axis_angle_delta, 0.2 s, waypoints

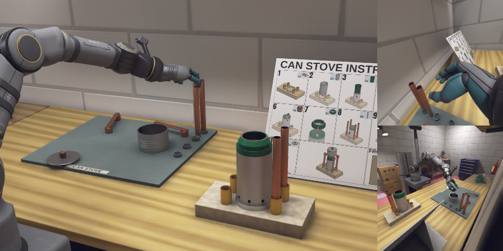R 730 -85 201, 80 7 -59, 9 -100 1, 32, tips 12 17 105, 18 61 106, 4 62 105. Base. Camera -420 -670 573, 83 43 -36, 44 -90 -5

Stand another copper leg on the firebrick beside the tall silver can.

position: 1.6 0.5 -0.5; rotation: 0.24 -0.85 -0.47 2.2; gripper: 3.2; thumb: 0.0 0.0 0.0; index: 0.0 0.0 0.0; middle: 0.0 0.0 0.0
